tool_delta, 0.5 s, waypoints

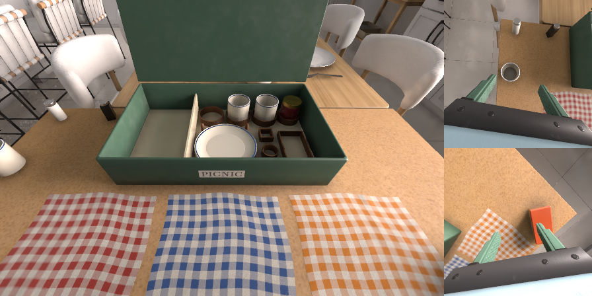R 450 247 94, 3 100 6, 80 1 -60, 75. L -533 209 244, 10 88 46, 98 -2 -18, 88. Base. Head 0 48. Camera 391, 0 74 67, 100 0 0

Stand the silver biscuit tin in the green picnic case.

R468566536500493501500 L500500500500500500500 B500500500
